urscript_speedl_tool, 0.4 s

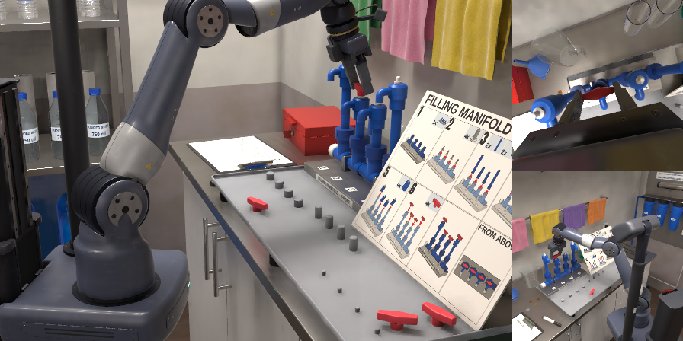R 230 303 1514, 33 94 11, 30 0 -95, 57. Base. Camera 580, 0 31 95, 100 1 0

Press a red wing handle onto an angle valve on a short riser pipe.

speedl(in_tool([0.007, -0.001, -0.019, 0.00, 0.00, 0.00]), a=5)
rq_move(146)
set_base([0.000, 0.000, 0.000])
